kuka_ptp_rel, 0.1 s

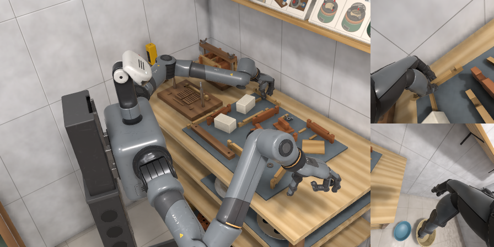R joints 8 74 32 123 72 -103 34, 463 -443 285, 1 -1 -100, 98 -20 1, 96, tips 17 -13 122, 29 106 123, 6 107 125, -13 40 67. L joints 62 69 -69 88 53 -57 64, 710 357 47, 2 1 -100, -95 -32 -2, 7, tips 17 -36 124, 25 -59 125, 6 -59 124, -13 -40 60. Torso joints 542. Base. Camera -14 -1152 1163, 16 78 -60, 95 -29 -12

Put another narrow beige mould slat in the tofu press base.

L: PTP_REL {A1 0.46, A2 0.37, A3 0.44, A4 0.26, A5 0.67, A6 -0.66, A7 -0.55}
L: GRIP(0.0)
L: SET_ring({ring_x 0.0, ring_y -0.5, ring_z -1.0})
